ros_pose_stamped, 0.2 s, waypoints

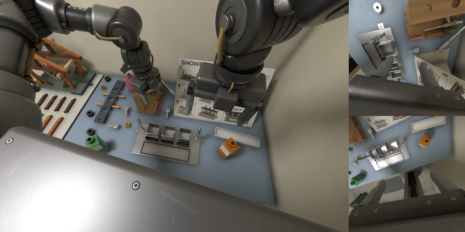R 317 -19 392, 0 0 -100, 0 -100 0, 110. L 473 229 192, 3 -11 -99, 95 -31 6, 64. Base. Camera 116 19 677, 50 15 -85, 29 -96 0
right_pose: {position: {x: 0.3168, y: -0.0193, z: 0.3920}, orientation: {x: 1.000, y: -0.001, z: 0.000, w: 0.000}}
right_gripper: {position: 0.1100}
left_pose: {position: {x: 0.4735, y: 0.2289, z: 0.1919}, orientation: {x: 0.808, y: 0.587, z: -0.022, w: 0.054}}
left_gripper: {position: 0.0644}
base: {forward: 0.0000, left: 0.0000, turn_left: 0.000}

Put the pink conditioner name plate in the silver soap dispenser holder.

right_pose: {position: {x: 0.3163, y: -0.0188, z: 0.3924}, orientation: {x: 1.000, y: -0.001, z: 0.000, w: 0.000}}
left_pose: {position: {x: 0.5023, y: 0.2368, z: 0.1307}, orientation: {x: 0.737, y: 0.675, z: 0.018, w: -0.015}}
